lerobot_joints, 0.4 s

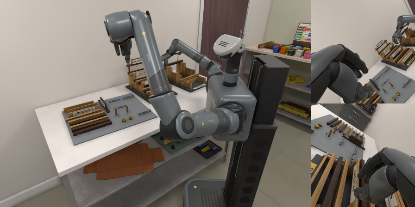R joints -26 81 54 83 116 -83 -40, 414 -618 186, 16 15 -98, 88 43 21, 19, tips 17 29 124, 25 64 125, 6 65 124, -14 65 121. L joints 90 61 -17 82 120 -92 -7, 508 127 508, 5 -39 -92, -28 88 -39, 29, tips 17 -24 123, 26 -70 125, 6 -70 124, -15 -70 121. Torso joints 508. Base. Camera 324 924 728, 8 -87 -48, -100 -8 -3
{"right_j1.pos": -26.4, "right_j2.pos": 81.0, "right_j3.pos": 53.6, "right_j4.pos": 83.4, "right_j5.pos": 116.0, "right_j6.pos": -83.2, "right_j7.pos": -40.2, "right_grip.pos": 20, "right_thumb_x.pos": 16.7, "right_thumb_y.pos": 29.1, "right_thumb_z.pos": 123.8, "right_index_x.pos": 25.1, "right_index_y.pos": 64.4, "right_index_z.pos": 124.5, "right_middle_x.pos": 5.6, "right_middle_y.pos": 64.6, "right_middle_z.pos": 124.3, "right_ring_x.pos": -14.2, "right_ring_y.pos": 65.1, "right_ring_z.pos": 121.4, "left_j1.pos": 90.2, "left_j2.pos": 60.7, "left_j3.pos": -17.4, "left_j4.pos": 82.3, "left_j5.pos": 120.4, "left_j6.pos": -92.2, "left_j7.pos": -6.7, "left_grip.pos": 31, "left_thumb_x.pos": 16.8, "left_thumb_y.pos": -23.8, "left_thumb_z.pos": 123.3, "left_index_x.pos": 25.6, "left_index_y.pos": -69.7, "left_index_z.pos": 124.8, "left_middle_x.pos": 5.6, "left_middle_y.pos": -69.7, "left_middle_z.pos": 124.3, "left_ring_x.pos": -14.7, "left_ring_y.pos": -70.3, "left_ring_z.pos": 120.9, "t1.pos": 508.5, "forward.pos": 0.0, "left.pos": 0.0, "turn_left.pos": 0.0}

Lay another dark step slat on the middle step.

{"right_j1.pos": -26.4, "right_j2.pos": 81.1, "right_j3.pos": 53.3, "right_j4.pos": 83.7, "right_j5.pos": 116.0, "right_j6.pos": -82.8, "right_j7.pos": -39.9, "right_grip.pos": 20, "right_thumb_x.pos": 16.7, "right_thumb_y.pos": 29.2, "right_thumb_z.pos": 123.8, "right_index_x.pos": 25.2, "right_index_y.pos": 64.4, "right_index_z.pos": 124.5, "right_middle_x.pos": 5.6, "right_middle_y.pos": 63.8, "right_middle_z.pos": 124.3, "right_ring_x.pos": -13.8, "right_ring_y.pos": 65.2, "right_ring_z.pos": 121.3, "left_j1.pos": 90.0, "left_j2.pos": 60.8, "left_j3.pos": -17.3, "left_j4.pos": 82.1, "left_j5.pos": 120.4, "left_j6.pos": -92.3, "left_j7.pos": -6.9, "left_grip.pos": 30, "left_thumb_x.pos": 16.8, "left_thumb_y.pos": -23.6, "left_thumb_z.pos": 123.3, "left_index_x.pos": 25.2, "left_index_y.pos": -69.0, "left_index_z.pos": 124.8, "left_middle_x.pos": 5.6, "left_middle_y.pos": -69.7, "left_middle_z.pos": 124.3, "left_ring_x.pos": -14.3, "left_ring_y.pos": -70.7, "left_ring_z.pos": 120.9, "t1.pos": 508.5, "forward.pos": 23.0, "left.pos": 1.1, "turn_left.pos": 6.0}
